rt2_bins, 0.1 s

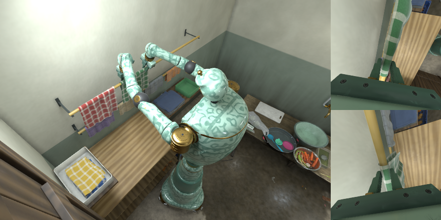R 636 -111 1458, 39 0 -92, -92 0 -39, 23. L 636 94 1456, 26 0 -97, -97 -1 -26, 24. Base. Camera -187 635 2275, 41 -50 -76, -75 -66 4

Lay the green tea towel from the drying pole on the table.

0 127 128 128 128 128 128 207 128 128 128 128 128 128 205 128 128 128
